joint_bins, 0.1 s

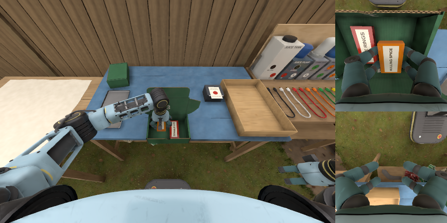R joints 64 136 -96 135 85 -59 -91, 171 -480 940, 0 0 -100, 0 100 0, 44, tips 19 -30 114, 19 30 115, -19 31 115, -19 -31 114. L joints 57 20 -75 93 59 -93 -22, 435 34 883, 0 1 -100, -1 100 1, 44, tips 19 30 131, 19 -31 131, -19 -30 131, -19 30 131. Torso joints 756. Base. Head 0 54. Camera 125 -3 1446, 58 0 -81, 0 -100 0

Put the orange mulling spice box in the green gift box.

128 128 128 128 128 128 128 101 128 128 128 128 128 128 128 128 128 128 128 128 125 126 126 122 125 133 126 67 128 128 128 128 128 128 128 128 128 128 128 128 128 128 128 128 128 128
